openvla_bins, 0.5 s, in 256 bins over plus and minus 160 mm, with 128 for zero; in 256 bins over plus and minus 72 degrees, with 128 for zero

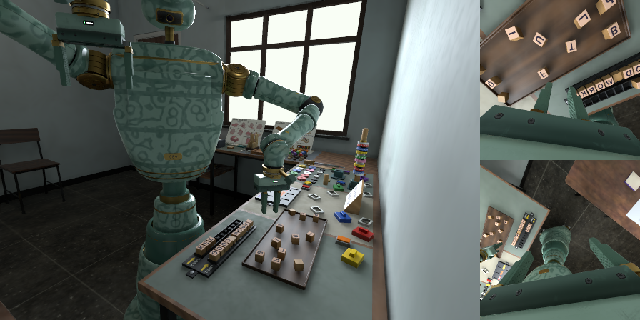R -304 -168 491, -4 97 25, -96 3 -27, 110. L 100 165 768, -4 97 25, -95 4 -29, 31. Base. Camera 437, 4 -97 -24

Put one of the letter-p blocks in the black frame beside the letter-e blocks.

128 128 128 128 128 128 255 228 124 178 130 70 113 72 128 128 128
